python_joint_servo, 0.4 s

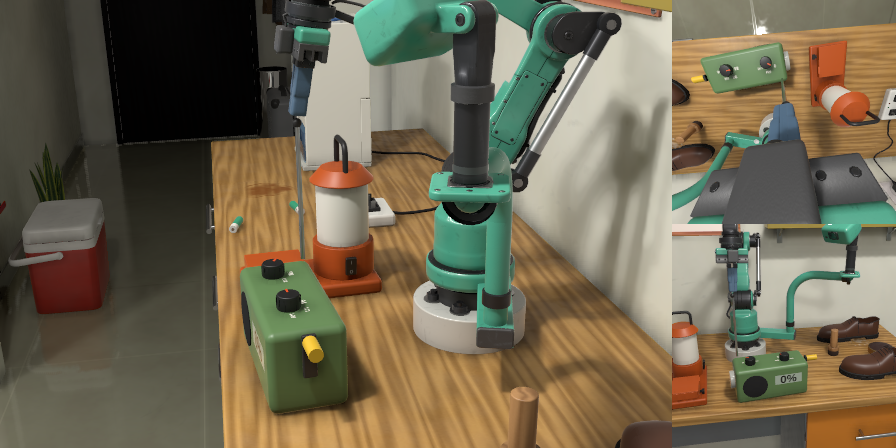R joints -11 -28 60 -1 80 -14, 207 39 1163, 16 2 -99, 41 -91 5, 0. Camera -6 994 1366, 17 -93 -34, -99 -17 -3
arm.servo_j([-0.194, -0.486, 1.053, -0.011, 1.404, -0.237])
arm.gripper.move(0.000)

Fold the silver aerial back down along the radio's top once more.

arm.servo_j([-0.177, -0.489, 1.090, -0.013, 1.411, -0.254])
